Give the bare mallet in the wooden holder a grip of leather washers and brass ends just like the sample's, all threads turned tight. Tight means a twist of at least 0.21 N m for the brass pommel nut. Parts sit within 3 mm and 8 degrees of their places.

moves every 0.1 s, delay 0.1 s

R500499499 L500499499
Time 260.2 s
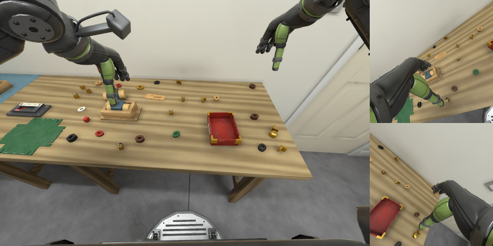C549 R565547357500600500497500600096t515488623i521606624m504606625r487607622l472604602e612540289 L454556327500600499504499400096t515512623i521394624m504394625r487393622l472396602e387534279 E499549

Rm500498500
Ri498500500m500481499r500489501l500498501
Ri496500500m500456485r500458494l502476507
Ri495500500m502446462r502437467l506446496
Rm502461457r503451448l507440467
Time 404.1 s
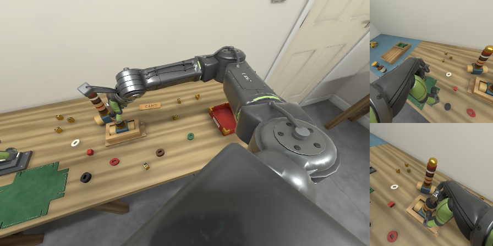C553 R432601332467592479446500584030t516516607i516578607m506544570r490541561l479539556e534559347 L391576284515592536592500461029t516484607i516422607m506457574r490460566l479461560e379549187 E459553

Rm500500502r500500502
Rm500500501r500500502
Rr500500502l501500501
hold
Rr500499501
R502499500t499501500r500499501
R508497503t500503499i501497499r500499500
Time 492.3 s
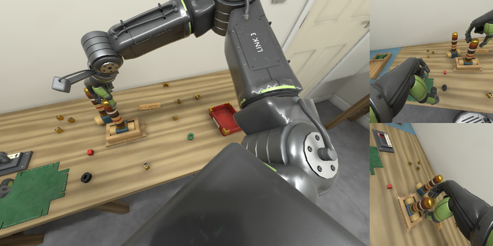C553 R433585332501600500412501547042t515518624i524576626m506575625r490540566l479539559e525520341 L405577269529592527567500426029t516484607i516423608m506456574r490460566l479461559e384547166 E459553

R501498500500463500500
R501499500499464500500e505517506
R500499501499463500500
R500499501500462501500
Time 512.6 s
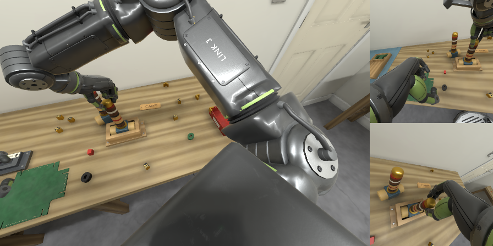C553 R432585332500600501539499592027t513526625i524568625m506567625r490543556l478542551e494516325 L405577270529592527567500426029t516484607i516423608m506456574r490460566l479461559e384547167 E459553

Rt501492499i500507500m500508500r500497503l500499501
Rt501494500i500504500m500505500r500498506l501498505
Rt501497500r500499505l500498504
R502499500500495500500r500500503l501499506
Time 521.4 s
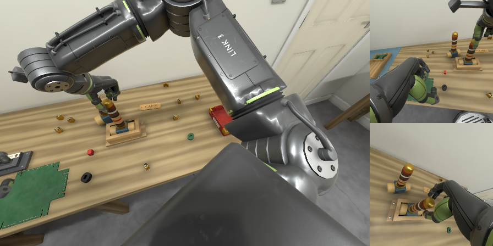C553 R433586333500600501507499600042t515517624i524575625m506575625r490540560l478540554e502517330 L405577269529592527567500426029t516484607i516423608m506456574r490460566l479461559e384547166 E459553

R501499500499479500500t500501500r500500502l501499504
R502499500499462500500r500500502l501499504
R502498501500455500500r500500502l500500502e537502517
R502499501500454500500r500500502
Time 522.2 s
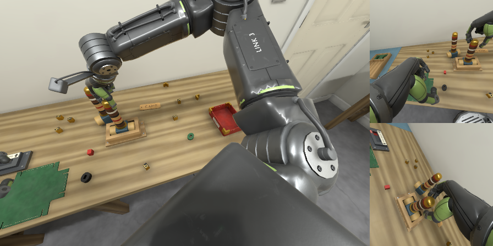C553 R433585333501600501415500552042t515518624i524575626m506575625r490540566l479539559e524521341 L405577269529592527567500426029t516484607i516423608m506456574r490460566l479461559e384547166 E459553

R501499501499474501500
R500498500500490501500
R501499499500498500500
R501499499
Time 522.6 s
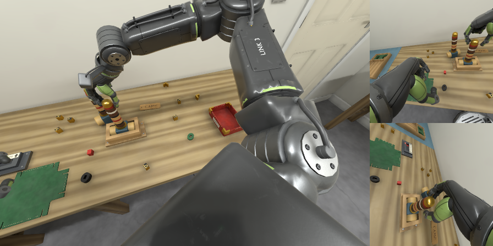C553 R433585333500600501403499523042t515518624i524575626m506575625r490540566l479539559e530525344 L405577269529592527567500426029t516484607i516423608m506456574r490460566l479461559e384547166 E459553

hold
hold
R501499499
R500499498
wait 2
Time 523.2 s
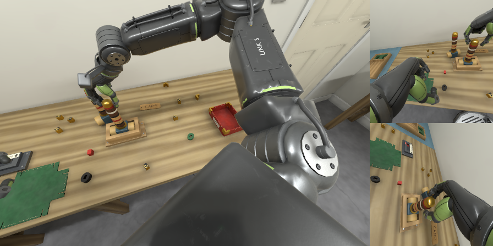C553 R433585332500600501403500523042t515518624i524575626m506575625r490540566l479539559e530525344 L405577269529592527567500426029t516484607i516423608m506456574r490460566l479461559e384547166 E459553

hold
Rt500505500i499493499m501496500
hold
Rt500505500i500494500m500496501
Rt500504500i500501500m500496500
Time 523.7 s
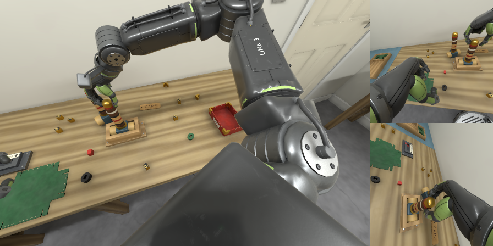C553 R433585332500600501403500523035t515522624i524571625m507572625r490540566l479539559e530525344 L405577269529592527567500426029t516484607i516423608m506456574r490460566l479461559e384547166 E459553

Rt500504500i500501500m500495500
Rt500504500m500495500
Rt500499500m500498500
Rt500509498i499495499m500496498r500500499
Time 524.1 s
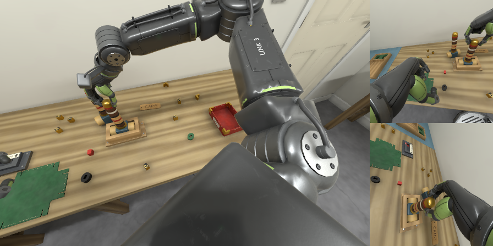C553 R433585332500600501403500523030t515525624i524571625m507568626r490540566l479539559e530525344 L405577269529592527567500426029t516484607i516423608m506456574r490460566l479461559e384547166 E459553

Rt502521494i499489498m499490496r500500497l500500497
Rt503532488i498484495m499485493l501500497
R501500500500506500500r500500497
R501500500500523500500i498484496m500484494r500500497l501501498e490501499
R501500500500532500500l501500498
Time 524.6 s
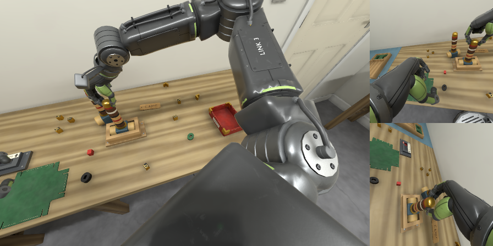C553 R433585332500600500405500531023t515529624i524568625m506566625r490540562l479539556e530525344 L405577269529592527567500426029t516484607i516423608m506456574r490460566l479461559e384547166 E459553

R501500500500522500500m499484493r500500497l500500498
Rt507530488i498487496l500500498
Rr500501497l500500498
hold
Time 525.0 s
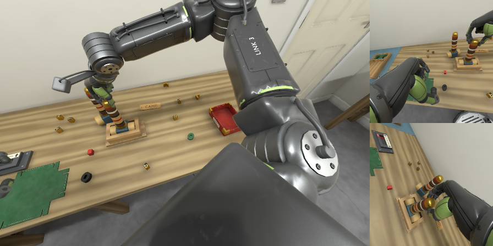C553 R433585332500600500416500555022t511529624i524566625m506566625r490540559l479540554e526524343 L405577269529592527567500426029t516484607i516423608m506456574r490460566l479461559e384547166 E459553

R501500501500504500500t509530488r500501498l500501498
R501500500500517499500
R501500500501527499500
R500500500501519500500i497486496m500486494r499501499l500501499
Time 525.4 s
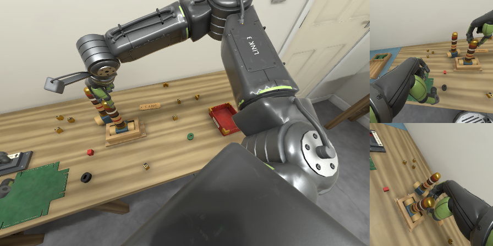C553 R432585332500600500426500568022t513529624i525567625m505565624r490541557l478541552e523523342 L405577269529592527567500426029t516484607i516423608m506456574r490460566l479461559e384547166 E459553

hold
hold
R501500500500503499500
R501500500500515499500e486493493
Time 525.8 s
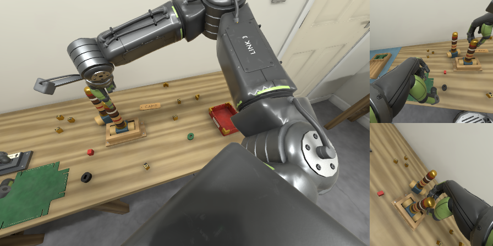C553 R433585332500600501435499576022t513529624i525567625m505565624r490542556l478542551e520522341 L405577269529592527567500426029t516484607i516423608m506456574r490460566l479461559e384547166 E459553

R501500500500525500500
R501500500500519500500t509530488r500501500
R500500500
R501500500500502500500
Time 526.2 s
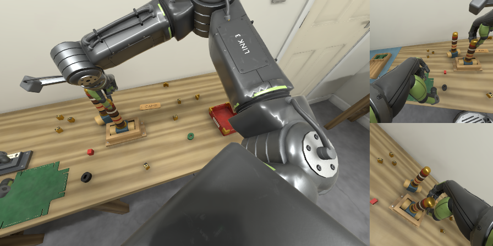C553 R433585332500600501456499590022t513529624i525567625m505564624r490542556l478542551e514520338 L405577270529592527567500426029t516484607i516423608m506456574r490460566l479461559e384547167 E459553

hold
hold
R500500500500515500500
R501500500500527500500
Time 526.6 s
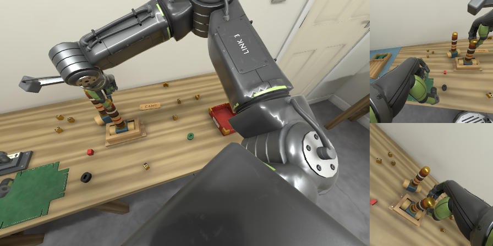C553 R433585332500600501459499591022t514529624i525567625m505564624r490543556l478542551e513520338 L405577270529592527567500426029t516484607i516423608m506456574r490460566l479461559e384547167 E459553

R500500500500520500500t509530488i497485495m500487495e482497491
R500500500500508500500
hold
hold
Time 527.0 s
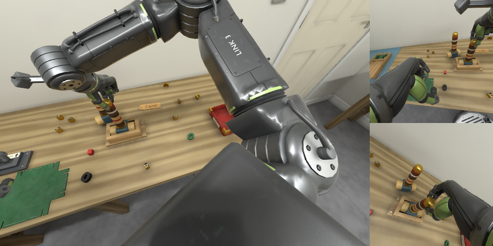C553 R433585332500600501482499598022t515528624i524567625m506564624r490543556l478542551e507519335 L405577270529592527567500426029t516484607i516423608m506456574r490460566l479461559e384547167 E459553

R501500501
hold
R500500500500511500500
R500500500500527500500
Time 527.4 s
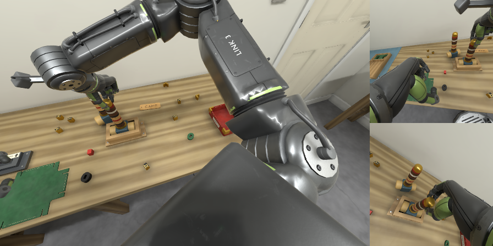C553 R433585332500600501484499599022t515528624i524567625m506564624r490543556l478542551e506519335 L405577270529592527567500426029t516484607i516423608m506456574r490460566l479461559e384547167 E459553

R500500500500526500500
R500500500500513500500
hold
hold
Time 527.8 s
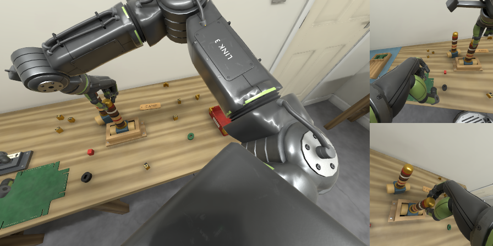C553 R433585332500600501512499599022t514528624i524567625m506565625r490543556l478542551e500520331 L405577270529592527567500426029t516484607i516423608m506456574r490460566l479461559e384547167 E459553

hold
R501500501
R501500501499504500500
R501500501499516500500
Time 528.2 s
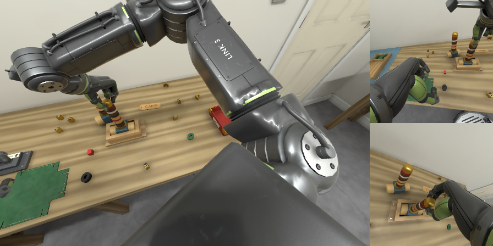C553 R433585332500600501513499599022t514528624i524567625m506565625r490543556l478542551e500520331 L405577270529592527567500426029t516484607i516423608m506456574r490460566l479461559e384547167 E459553

R500500500500525500500t511531487i497485495e482503489
R501500500500518500500
hold
hold
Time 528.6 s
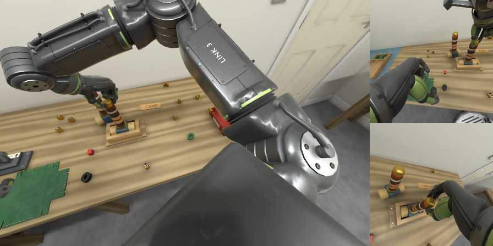C553 R433585332501600501536499593023t513528624i524567625m506566625r490543556l478542551e495521328 L405577270529592527567500426029t516484607i516423608m506456574r490460566l479461559e384547167 E459553

R501500501
hold
hold
Rt509525491i498488497m500488495
Rt504510498i499495499m500495499
